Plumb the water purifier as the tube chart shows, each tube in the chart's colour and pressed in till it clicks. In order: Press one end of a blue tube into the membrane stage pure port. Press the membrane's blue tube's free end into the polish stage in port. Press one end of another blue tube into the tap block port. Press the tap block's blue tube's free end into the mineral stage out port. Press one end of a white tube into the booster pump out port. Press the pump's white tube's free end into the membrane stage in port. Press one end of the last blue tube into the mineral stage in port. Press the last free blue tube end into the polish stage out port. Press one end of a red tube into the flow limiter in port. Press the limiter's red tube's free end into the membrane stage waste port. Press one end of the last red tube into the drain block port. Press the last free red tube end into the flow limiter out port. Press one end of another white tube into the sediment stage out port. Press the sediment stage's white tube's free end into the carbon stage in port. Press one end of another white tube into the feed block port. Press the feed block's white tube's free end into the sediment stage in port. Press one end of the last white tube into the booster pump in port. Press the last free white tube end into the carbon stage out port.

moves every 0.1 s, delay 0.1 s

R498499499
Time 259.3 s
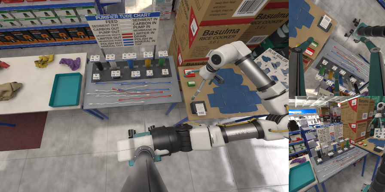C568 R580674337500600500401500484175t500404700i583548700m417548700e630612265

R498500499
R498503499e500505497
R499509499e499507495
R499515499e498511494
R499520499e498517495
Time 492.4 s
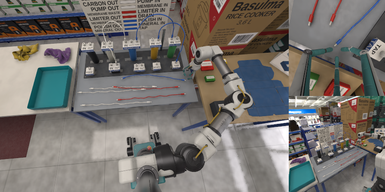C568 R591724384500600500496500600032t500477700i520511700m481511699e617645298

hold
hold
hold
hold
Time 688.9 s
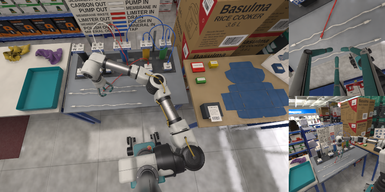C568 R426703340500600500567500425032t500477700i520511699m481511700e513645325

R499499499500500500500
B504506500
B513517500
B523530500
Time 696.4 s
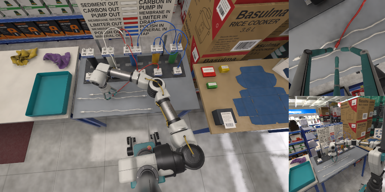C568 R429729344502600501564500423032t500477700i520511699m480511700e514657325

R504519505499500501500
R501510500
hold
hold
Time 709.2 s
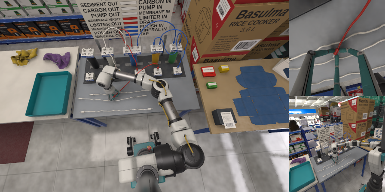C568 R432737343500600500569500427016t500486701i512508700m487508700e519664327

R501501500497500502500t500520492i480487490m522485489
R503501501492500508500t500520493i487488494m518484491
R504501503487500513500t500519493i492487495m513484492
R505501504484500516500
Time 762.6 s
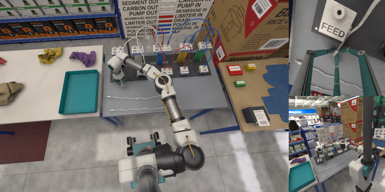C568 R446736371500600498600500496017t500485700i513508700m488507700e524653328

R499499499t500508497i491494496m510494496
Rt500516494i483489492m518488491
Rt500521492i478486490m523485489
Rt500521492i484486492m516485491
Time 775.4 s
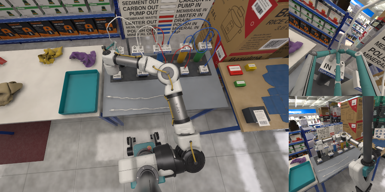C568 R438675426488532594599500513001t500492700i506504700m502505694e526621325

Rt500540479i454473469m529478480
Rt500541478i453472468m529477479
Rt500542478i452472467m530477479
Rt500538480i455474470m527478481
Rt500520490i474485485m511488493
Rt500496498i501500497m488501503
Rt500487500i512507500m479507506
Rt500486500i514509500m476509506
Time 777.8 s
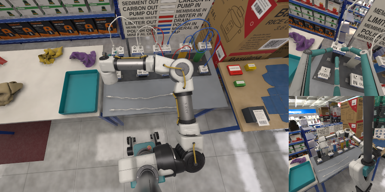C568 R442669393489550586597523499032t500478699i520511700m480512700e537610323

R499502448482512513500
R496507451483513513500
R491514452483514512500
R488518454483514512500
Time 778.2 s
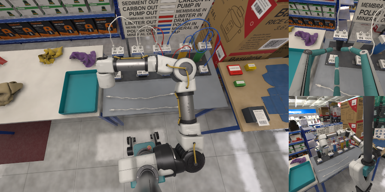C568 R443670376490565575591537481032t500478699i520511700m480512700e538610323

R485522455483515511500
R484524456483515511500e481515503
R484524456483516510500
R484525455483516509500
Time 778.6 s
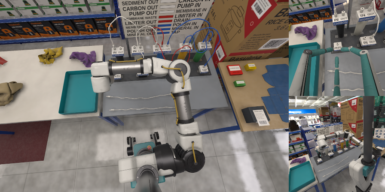C568 R439678360492577563580543459032t500478699i520511700m480512700e532614324

R484525455483516508500
R483525456483517508500
R484526456484517507500
R483525456484518506500
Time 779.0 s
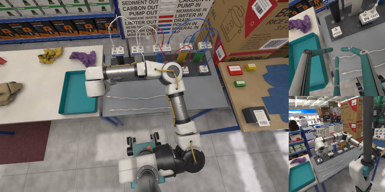C568 R434687344494587549566540437032t500478699i520511700m480512700e526619325

R484526456484518505500
R484526456484519505500
R484526456484519504500
R484527457484519504500
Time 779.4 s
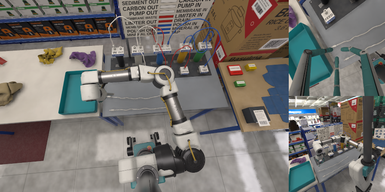C568 R429696329496594533548531418032t500478699i520511700m480512700e518627325

R484529459484519503500
R486535465484519502500
R490545475485519501500
R493551484486518500500
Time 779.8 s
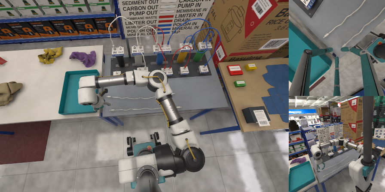C568 R424706315498599516528516405032t500478699i520511700m480512700e512636324

R496550493488515499500
R499539497491511499500
R499523499
R500510499
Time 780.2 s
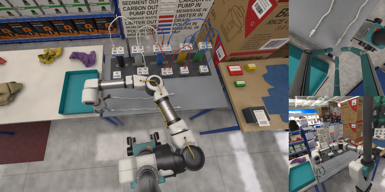C568 R423722310500600502510501401032t500478699i520511700m480512700e510649324

R500502499500501500500
hold
hold
R513511503500502500500
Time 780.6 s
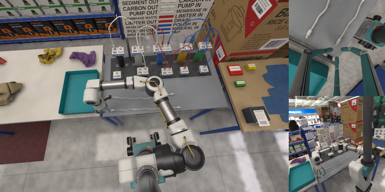C568 R423725310500600500507500400032t500478699i520511700m480512700e510651324

R525523505500503501500
R528533506500503501500
R520533503500502501500
R509523501
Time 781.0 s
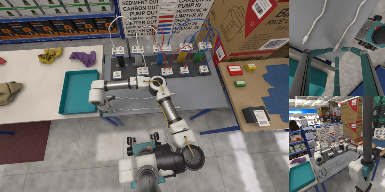C568 R429731311500600500505500400032t500478699i520511700m480512700e517654326

R503512499
hold
hold
hold
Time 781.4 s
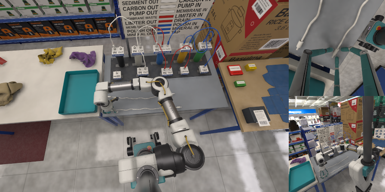C568 R431737312499600500504500400032t500478699i519511699m480512700e519657327

Rt500502500i498499500m502498500
Rt500504500i496498500m504497500
Rt500504500m504497500
Rt500504500i496498500m504498500
Rt500504500i496498500m504498500
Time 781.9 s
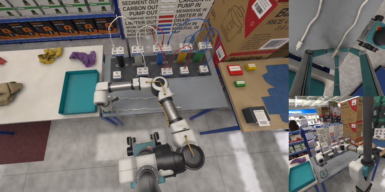C568 R431737312499600500504500400024t500482699i516509699m484509699e519657327

Rt500504500i496498500m504498500
Rt500504500i496498500m504498500
Rt500499500i496497500m501500500
Rt500506498i493495497m508495497
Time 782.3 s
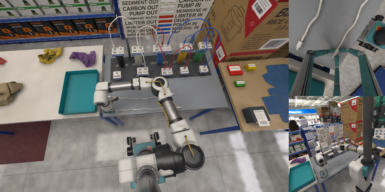C568 R431737312499600500504500400018t500485700i513508700m486508700e519657327

Rt500514495i485490493m517490493
R499500500500500501500t500521492i480487490m523486489
R501501500500500507500t500521492i484487492m515487492
R503501500500500515500t500520493i483487492m516487492
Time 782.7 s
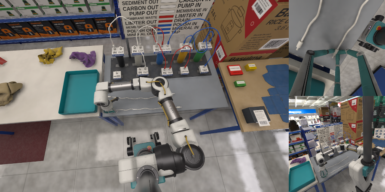C568 R431737312499600500504500400006t500486699i505506697m496506696e519657327

R506501499499500521500
R506502499499500524500
R506502499499500524500
R506503499499500524500
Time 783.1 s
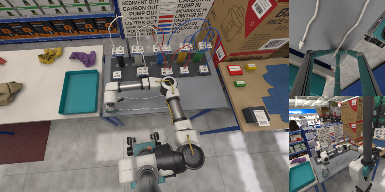C568 R431737312476597500504500400006t500487698i504506697m496506697e533661330

R506504499498500524500
R505504499498500525500
R505505499498500525500
R504505499499500523500
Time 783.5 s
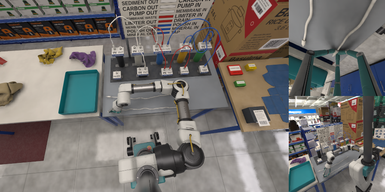C568 R431737312451587498504500400006t500487698i503506696m495506697e552670329

R503504499499500517500
Ri486486493
hold
hold
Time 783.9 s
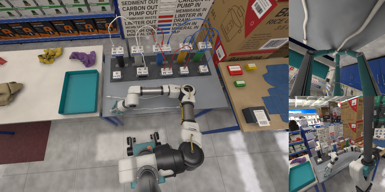C568 R430737312436577497504500400006t500487698i503507696m495506697e565679324

hold
R499502498
R499503498
hold
Ri487485493
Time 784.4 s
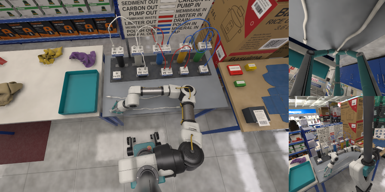C568 R430737312435576497504500400006t500486698i503506696m495506697e565679324

R499503499
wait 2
R499490498506498498500t500523491i484482490m520485489e497487504
R498477498511496497500t500528488i478479486m526482485e492476509
R498465501517493495500i477479485m527481484
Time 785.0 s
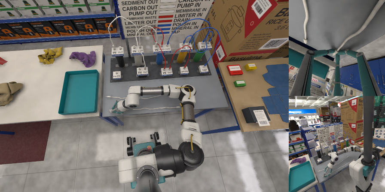C568 R431736312436577499505503400006t500487698i503506696m495506697e565679324

R499462505520492494500t500528488
R500468513522491493500i476478485
R501476519522491493500
R501483524522490492500
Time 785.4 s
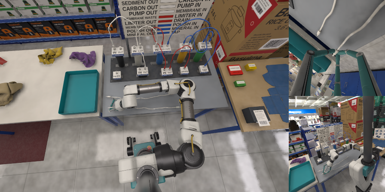C568 R431725315441580511515524404005t500487698i503506696m496506697e561667328

R501486527521490492500
R501487527521490491500e490470504
R502487528521491490500e490469503
R502487527521491490500e488470502
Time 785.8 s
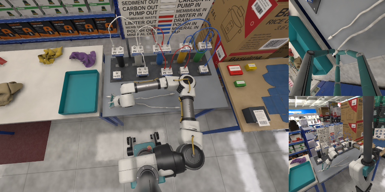C568 R432721325446581524529544415005t500487698i503506696m496506697e557657330

R501487527521491489500
R501488528521491489500
R501488528521491488500
R501488527520491488500
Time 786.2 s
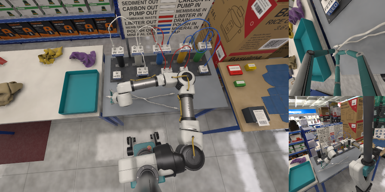C568 R433717336453580538543558431005t500487698i503506696m496506697e553648331

R501488527520491487500
R502488528520491487500
R501488528519491486500i477477485e487474498
R502488527519491486500
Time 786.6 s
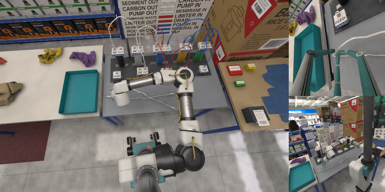C568 R435713346459576551558564451005t500487698i503506696m496506697e549640331

R501488527519491485500
R501489527519492485500
R501489528518492484500
R501489528518493484500
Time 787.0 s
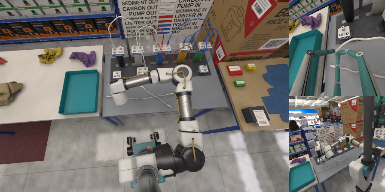C568 R436709357466570563573562471005t500487698i503506696m496506697e544632330

R501488528518493484500
R501489527517493483500
R502488528517494483500
R501489528517494482500e481484494
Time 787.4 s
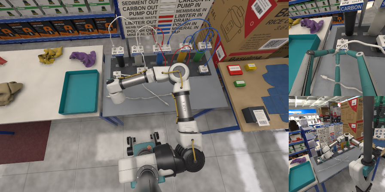C568 R437706367473563573586550489005t500487698i503506696m496506697e539626329

R501491529517494482500e479484493
R500494529517494482500e479489494
R499498531516495481500e475495494
R497504532516496481500
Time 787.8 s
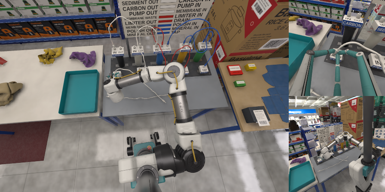C568 R438702378479553582594533503005t500487698i503506696m496506697e532621327

R495508534516496481500
R494512533515497481500i478476485
R495515531514497482500
R496518522510498487500
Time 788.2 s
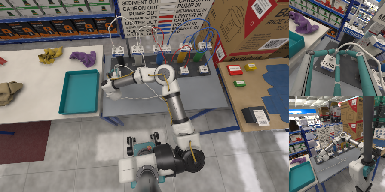C568 R437705390486541590599510511005t500487698i503506696m496506697e522622325

R497519512
R499513504
R499507500501500499500
hold
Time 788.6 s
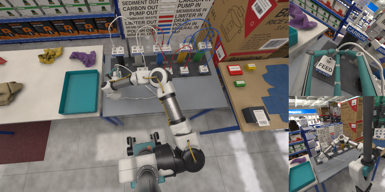C568 R437710395488537592599500513005t500487698i503506696m496506697e517627324

hold
hold
R500499499
hold
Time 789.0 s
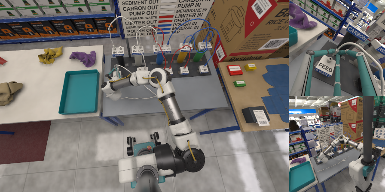C568 R437710395488536593599500513005t500487698i503506696m496506697e516628324

hold
R499503499496499499500
R499507499493499498500
R500511500493499498500
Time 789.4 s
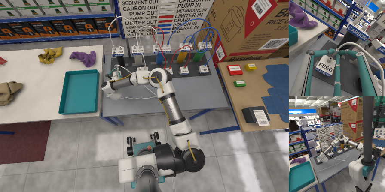C568 R437711395488538592599500513005t500487698i503506696m496506697e516628324

R500512499495500499500
R499510501
R499508502
R499506502
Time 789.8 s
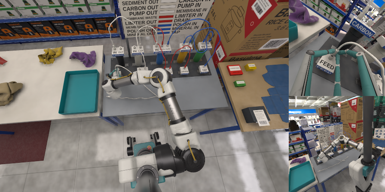C568 R437715395488543589599499513005t500487698i503506696m496506697e517629325

R499506499
hold
R500506498
hold
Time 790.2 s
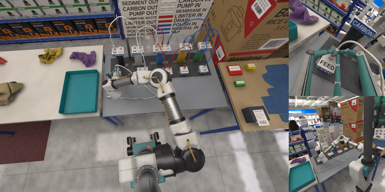C568 R437716396488543590599500513005t500486698i505505697m498506696e517631326

hold
R500499499
R500494499t499528489i475477484
R500494497502501502500
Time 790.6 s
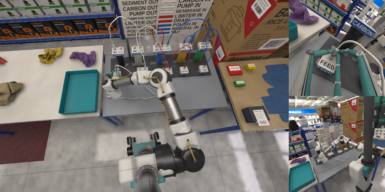C568 R437716396488543590599500513005t500486698i505505697m498505696e517631326

R500496495505502505500
R499499494505502506500e494505499
R499502496
R499504499t499528489i475478484
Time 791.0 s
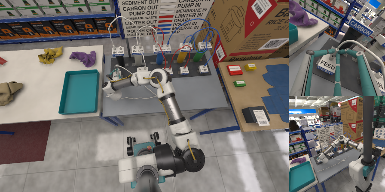C568 R437715394488539591599504512005t500486698i505505697m498506696e517631325

R500504500
R500505500
R500504499
R500504499500500499500
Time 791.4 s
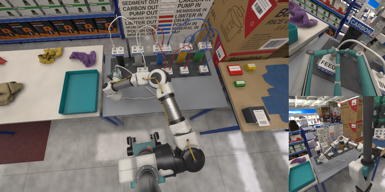C568 R437716395488538592599505511005t500486698i505505697m498505696e516632325

hold
hold
Ri474479484m524482485
hold
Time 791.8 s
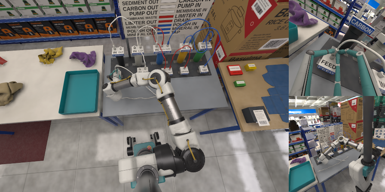C568 R437717395488538592599504512005t500486698i505505697m498505696e516632325

hold
Rt499536484i465474477m533477478
R500502499t499537483i463473475m535476476
R501506499t500538482i463473474
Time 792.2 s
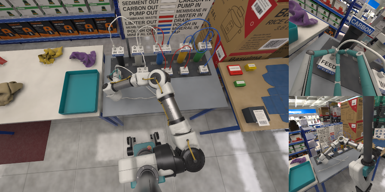C568 R437717395488538592599504512005t500487698i505505697m498506696e516632325

R502510499m535475475
R502514499
R501515500i462475475
R501517499
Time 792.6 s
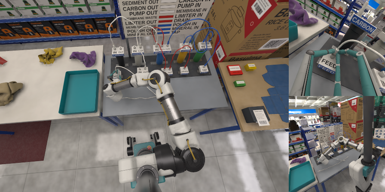C568 R437719395487537592599505512004t500487698i505505697m499506696e515634326

R502518500m534475476
R502514500
R502513500
hold
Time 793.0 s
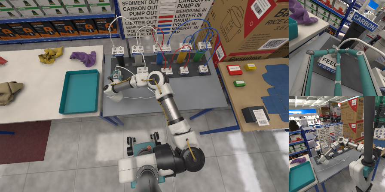C568 R437721396487537592599505512006t500487698i508505697m502505695e514636327

hold
Ri458476474
hold
R502507501t500533486i460477476m527477480
